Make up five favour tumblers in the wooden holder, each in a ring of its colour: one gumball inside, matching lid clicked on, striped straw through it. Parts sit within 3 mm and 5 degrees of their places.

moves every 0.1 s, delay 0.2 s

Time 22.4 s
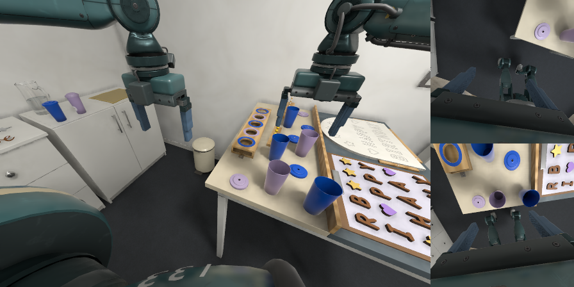C537 R556549328500600499593500462110e598504264 L470548323500600500593500462110e404492290 E522537

B514540497
B514540497
B514540497
B514540497
B514540496
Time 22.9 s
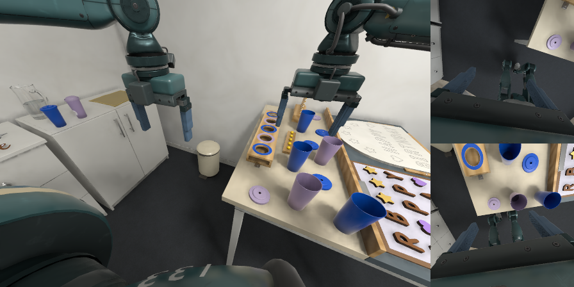C537 R556549328500600499593500462110e598504264 L470548323500600500593500462110e404492290 E522537

B514540496
B514540497
B514540497
B514539497
B514539497
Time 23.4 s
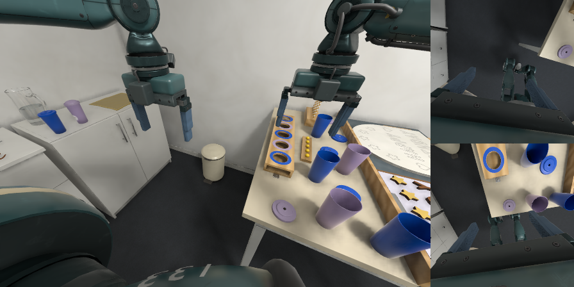C537 R556549328500600499593500462110e598504264 L470548323500600500593500462110e404492290 E522537

B514539497
B513538497
B513537497
B513537497
B513536497
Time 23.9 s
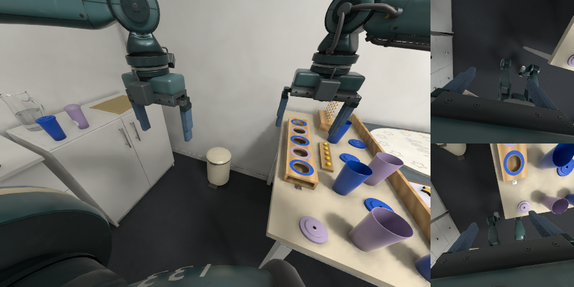C537 R556549328500600499593500462110e598504264 L470548323500600500593500462110e404492290 E522537

B512535497
B512534497
B512534497
B512533497
B511531498
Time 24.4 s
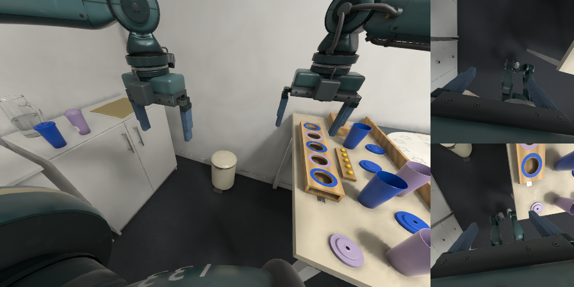C537 R556549328500600499593500462110e598504264 L470548323500600500593500462110e404492290 E522537

B510530498
B510529498
B510528497
B509527498
B509525498
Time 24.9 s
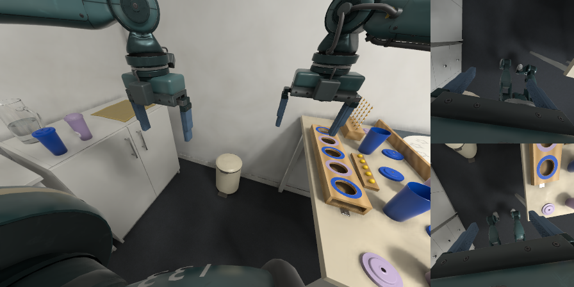C537 R556549328500600499593500462110e598504264 L470548323500600500593500462110e404492290 E522537

B509523498
B508522498
B507521498
B506520499
B506518499
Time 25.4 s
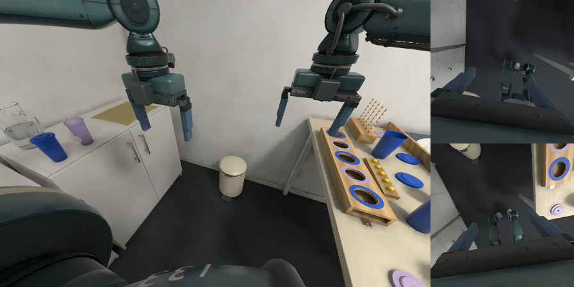C537 R556549328500600499593500462110e597504265 L470548323500600500593500462110e403492291 E522537

B506516499
B505514498
B505513499
B504512499
B503510499
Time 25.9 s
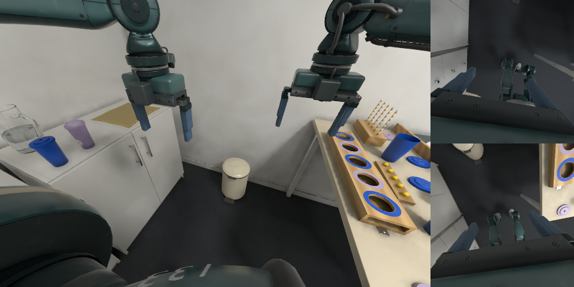C537 R556549328500600499593500462110e597504265 L470548323500600500593500462110e403492291 E522537

B503508499
B502506500
B501504500
hold
B501501499
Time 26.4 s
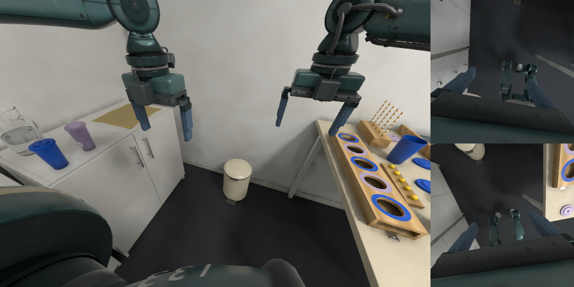C537 R556549328500600499593500462110e596504265 L470548323500600500593500462110e403492291 E522537

B504502496
B510504489
B517506481
B524509473
B531511466
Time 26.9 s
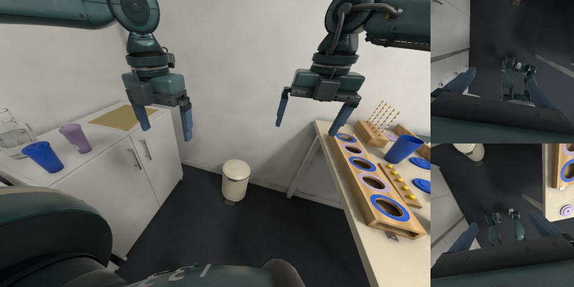C537 R556548328500600500593500462110e596504266 L470548323500600500593500462110e402492290 E522537

B536512460
B541514454
B547516447
B552517442
B556518438
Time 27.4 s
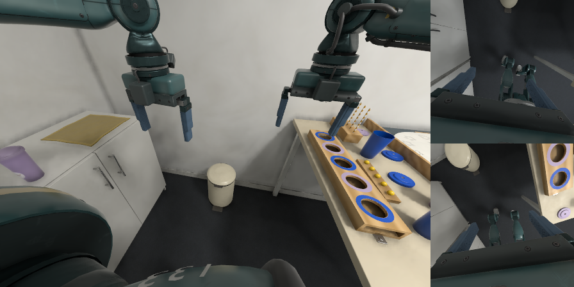C537 R556548328500600500593500462110e595504265 L470548323500600500593500462110e401492287 E522537

B559518434
B562519431
B565520428
B566521426
B567521425
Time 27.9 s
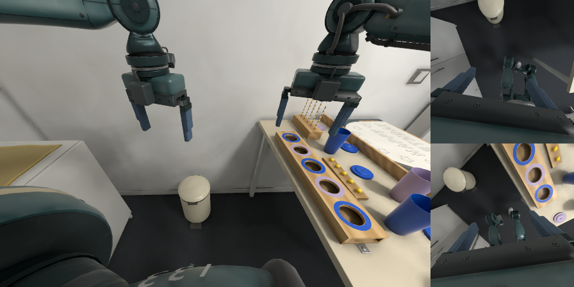C537 R556549328500600499593500462110e595504264 L470548323500600500593500462110e401492285 E522537

B567520425
B567520426
B566520427
B564520429
B561519432
